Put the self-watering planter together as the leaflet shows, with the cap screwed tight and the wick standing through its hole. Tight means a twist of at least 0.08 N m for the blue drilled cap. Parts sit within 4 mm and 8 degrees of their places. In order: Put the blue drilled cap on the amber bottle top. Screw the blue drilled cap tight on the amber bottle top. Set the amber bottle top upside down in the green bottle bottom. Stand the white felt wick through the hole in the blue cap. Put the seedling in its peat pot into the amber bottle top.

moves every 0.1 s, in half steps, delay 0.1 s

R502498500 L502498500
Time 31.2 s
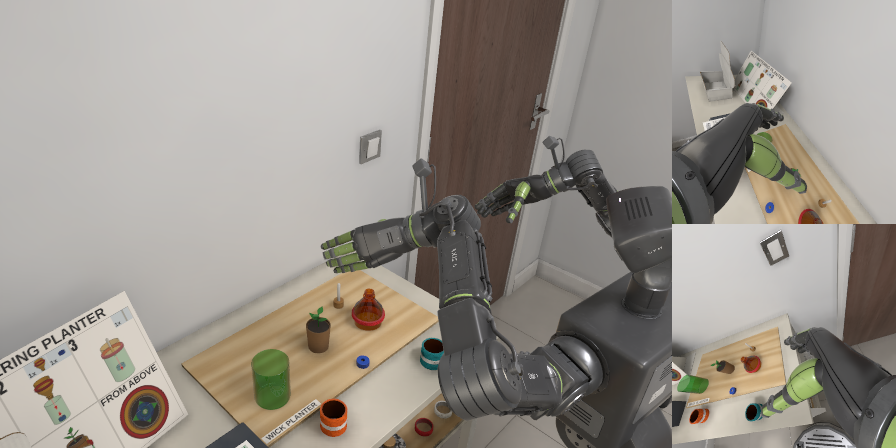C531 R598673543431556455462526589096t515488623i521606624m504606625r487607622l472604602e689691571 L512651477463562570588500547096t515512623i521394624m504394625r487393622l472396602e552644383

R502494500 L502494500
R502486500e500488500 L502484500e500488500
R502474500e500474500 L502472500e500474500
R502462500e500462500 L502460500e500462500
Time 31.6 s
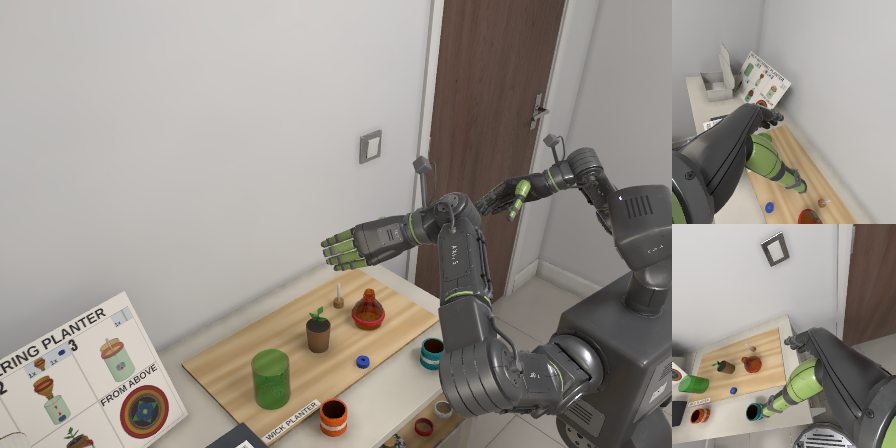C531 R598669543431556455462526589096t515488623i521606624m504606625r487607622l472604602e689688571 L512648477463562570588500547096t515512623i521394624m504394625r487393622l472396602e552641384

R502452500e498456500 L502452500e502456500
R502448500e496452500 L502448500e502454500
R502452500e498454500 L502452500e502456500
R502456500e500458500 L502456500e500458500
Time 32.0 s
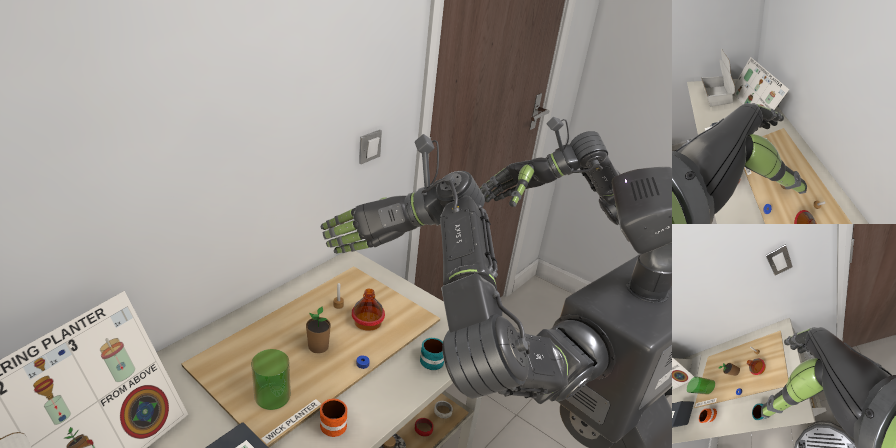C531 R598659543431557455462526589096t515488623i521606624m504606625r487607622l472604602e689678571 L512637477463562570588500547096t515512623i521394624m504394625r487393622l472396602e552631384

R502458500e500458500 L502458500e500458500
R502456500e500458500 L502456500e500458500
R502456500e500458500 L502456500e500458500
R502458498e500460500 L502458500e500460500
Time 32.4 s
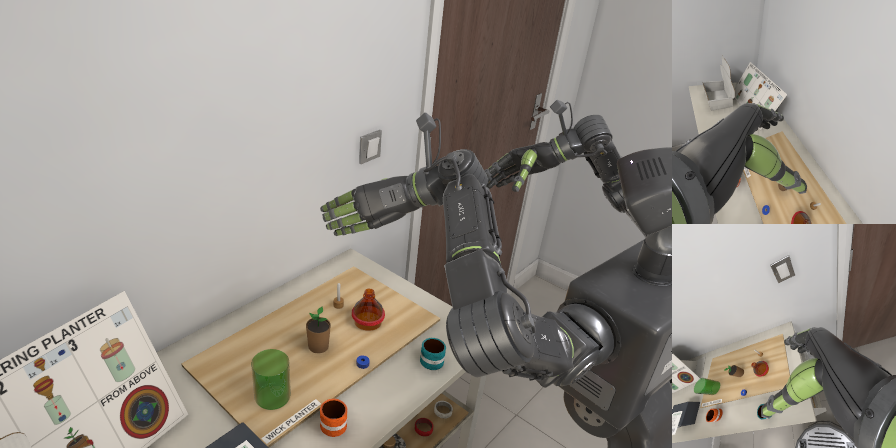C531 R598650543431557455462526589096t515488623i521606624m504606625r487607622l472604602e689669571 L512628477463562570588500547096t515512623i521394624m504394625r487393622l472396602e552622384

R502462498e502462500 L502462500e498462500
R502460500e500462500 L504460498e498462500
R502458500e500460500 L504456498e500458500
R502458498e500458500 L502456498e500458500
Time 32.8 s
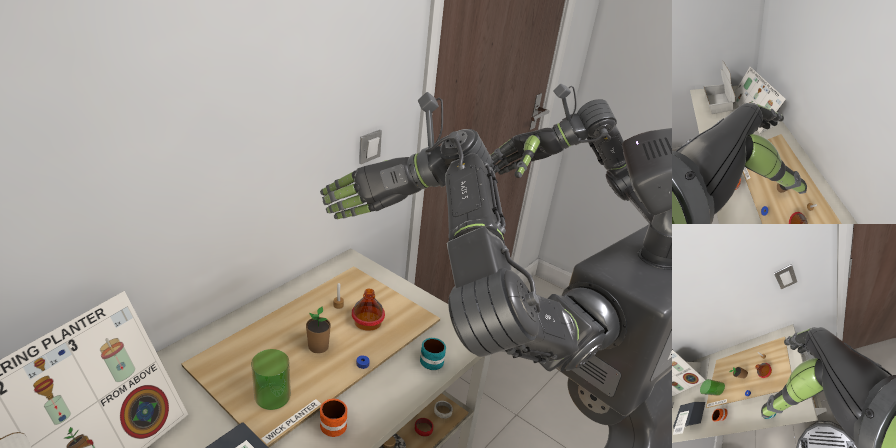C531 R598641543431557455462526589096t515488623i521606624m504606625r487607622l472604602e689660571 L512619477463562569588500547096t515512623i521394624m504394625r487393622l472396602e552613384

R504456498e502458500 L502456500e500458500
R504460500e502462500 L504460500e498460500
R502472500e504470500 L504472498e496466498
R502484498e504482500 L502484498
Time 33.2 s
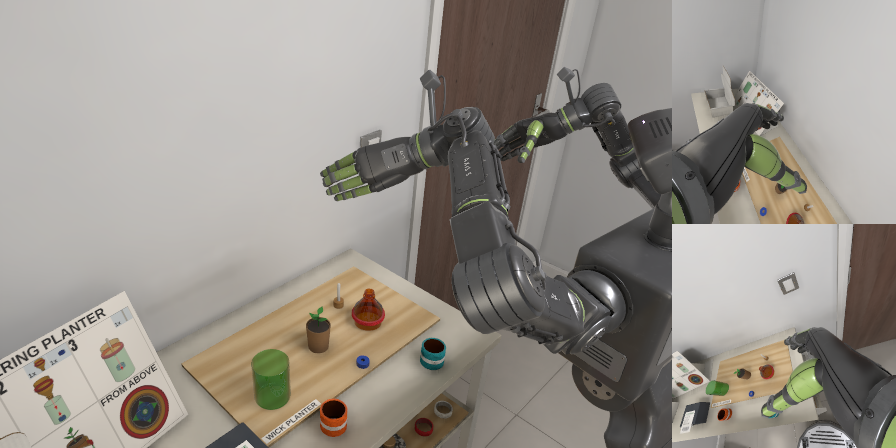C531 R598633543431557455462526589096t515488623i521606624m504606625r487607622l472604602e689652571 L512612477463562569588500547096t515512623i521394624m504394625r487393622l472396602e552605383

hold
hold
R504496498
hold
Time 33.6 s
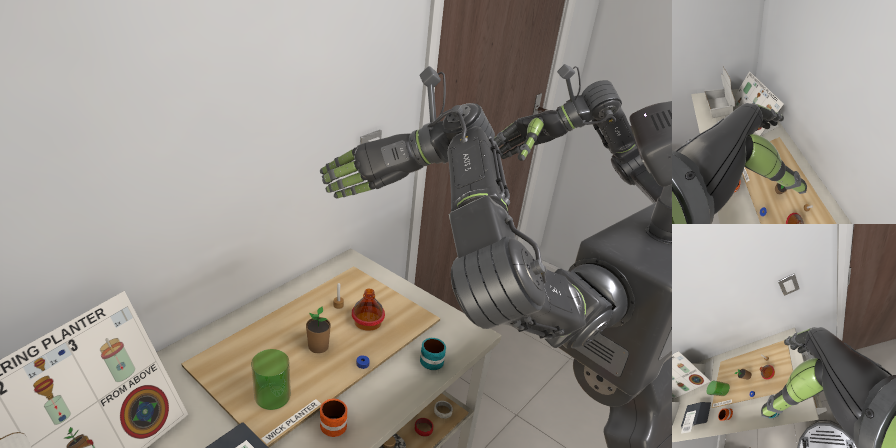C531 R598633543431557455462526589096t515488623i521606624m504606625r487607622l472604602e690651571 L512611477463562569588499547096t515512623i521394624m504394625r487393622l472396602e552604383

hold
B501503504
B502512516
B504524532
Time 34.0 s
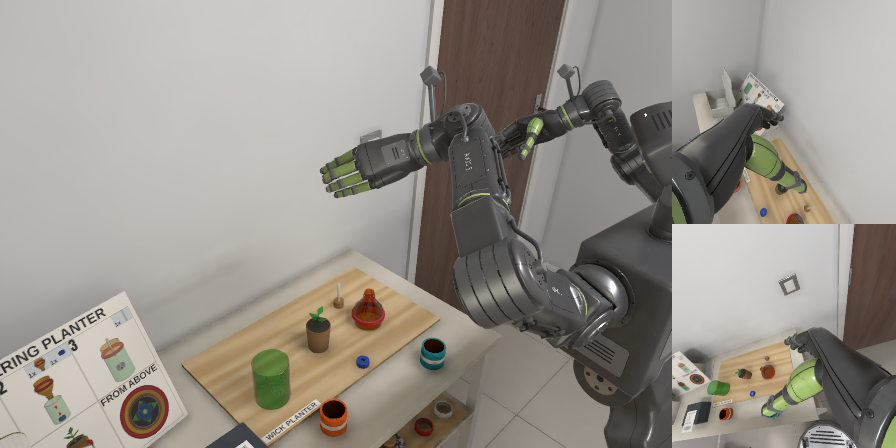C531 R596633542432556453461526588096t515488623i521606624m504606625r487607622l472604602e686651571 L511611475462562569587500549096t515512623i521394624m504394625r487393622l472396602e551604381

B506535546
B508543558
B509549565
B509553569
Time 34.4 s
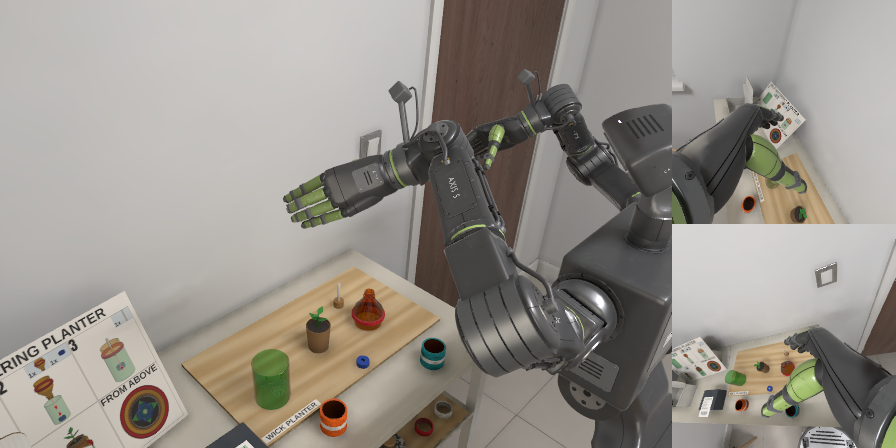C531 R564633523441557443447526581096t515488623i521606624m504606625r487607622l472604602e649651567 L491612442451562562578499562096t515512623i521394624m504394625r487393622l472396602e548605357

B508553570
B507550567
B507545561
B506537550
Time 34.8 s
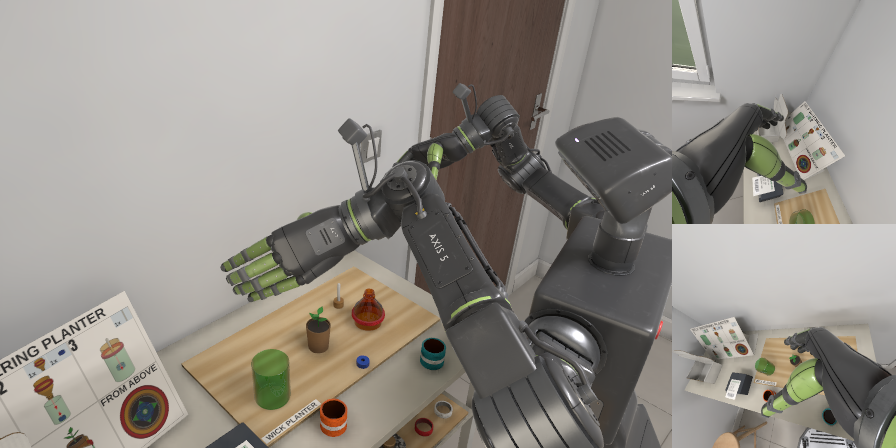C531 R532633493454557432432526568096t515488623i521606624m504606625r487607622l472604602e607651554 L477611399440562551564499577096t515512623i521394624m504394625r487393622l472396602e550604327

B504526536
B503515521
hold
hold
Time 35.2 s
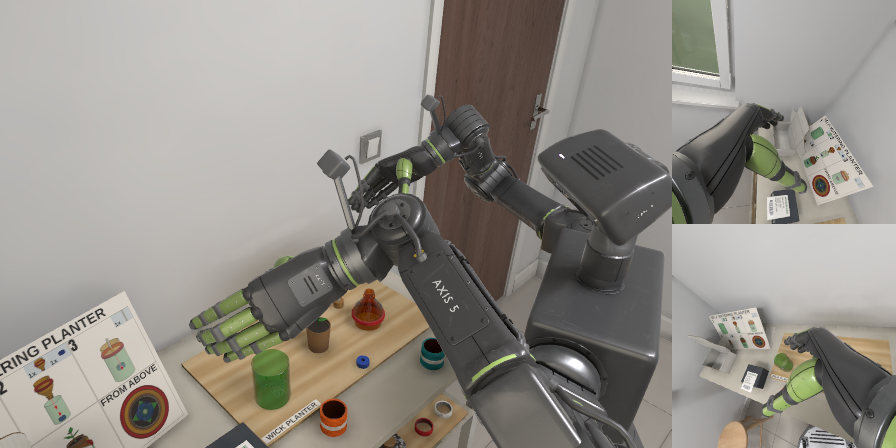C531 R522633481459557429427526563096t515488623i521606624m504606625r487607622l472604602e593651547 L475611383436562546558499581096t515512623i521394624m504394625r487393622l472396602e553603318

hold
hold
hold
hold
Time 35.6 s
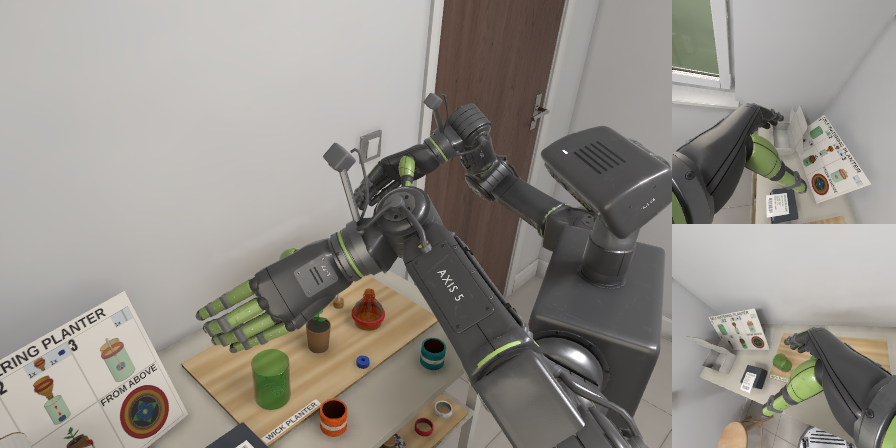C531 R523633482458556429427526563096t515488623i521606624m504606625r487607622l472604602e593651547 L475611385436562546558500581096t515512623i521394624m504394625r487393622l472396602e552604318

hold
hold
hold
hold
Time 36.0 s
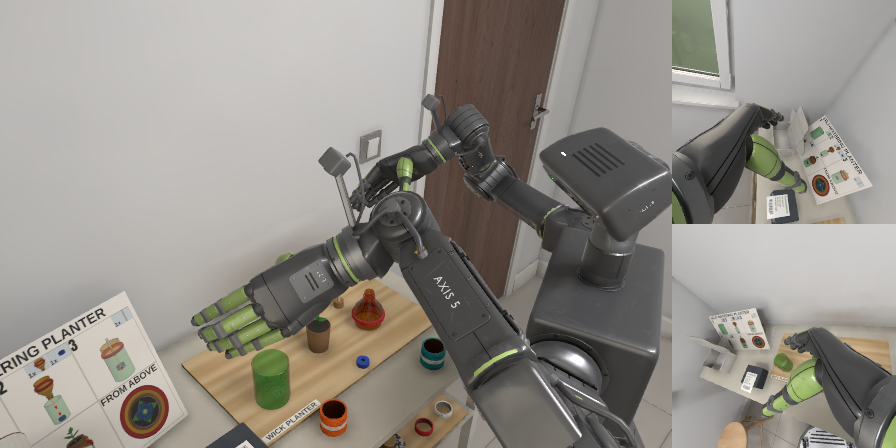C531 R523633482458557429427526563096t515488623i521606624m504606625r487607622l472604602e593651547 L475611384436562546558499581096t515512623i521394624m504394625r487393622l472396602e552604318

hold
Li501500500r500505501
Lm501500500r500528499l501515506
Li502500500m502500500r501560477l505546502
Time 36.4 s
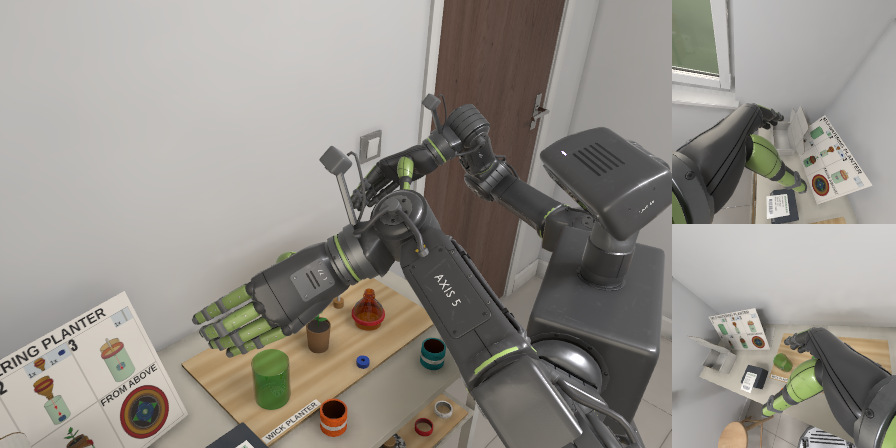C531 R523633482458557429427526563096t515488623i521606624m504606625r487607622l472604602e593651547 L475611384436562546558499581096t515512623i522395624m504394625r487402623l472399604e552604318

Lr502559452l507563477
Lr505534448l506547454
Lr503508468l504518458
Lr500500489l500500480
